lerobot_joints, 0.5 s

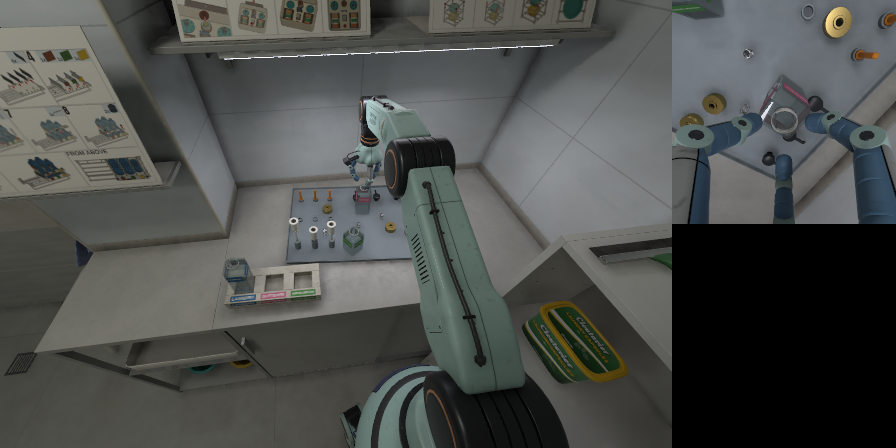R joints 15 60 41 1 75 0, 660 -176 981, -1 1 -100, 97 -26 -1, 47, tips 0 -32 147, 27 16 147, -28 16 147. Torso joints 312. Base. Camera 41 181 1561, 61 -24 -76, -37 -93 0
{"j1.pos": 14.9, "j2.pos": 59.7, "j3.pos": 41.0, "j4.pos": 1.4, "j5.pos": 75.3, "j6.pos": -0.4, "grip.pos": 33, "thumb_x.pos": 0.0, "thumb_y.pos": -31.9, "thumb_z.pos": 146.8, "index_x.pos": 27.0, "index_y.pos": 15.7, "index_z.pos": 146.9, "middle_x.pos": -27.6, "middle_y.pos": 15.9, "middle_z.pos": 146.9, "t1.pos": 312.1, "forward.pos": 0.0, "left.pos": 0.0, "turn_left.pos": 0.0}

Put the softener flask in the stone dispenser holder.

{"j1.pos": 14.8, "j2.pos": 61.0, "j3.pos": 43.0, "j4.pos": 1.3, "j5.pos": 71.6, "j6.pos": -0.2, "grip.pos": 33, "thumb_x.pos": 0.0, "thumb_y.pos": -31.4, "thumb_z.pos": 146.9, "index_x.pos": 27.2, "index_y.pos": 15.9, "index_z.pos": 147.0, "middle_x.pos": -28.0, "middle_y.pos": 16.0, "middle_z.pos": 147.0, "t1.pos": 312.1, "forward.pos": -0.1, "left.pos": 0.2, "turn_left.pos": 0.0}
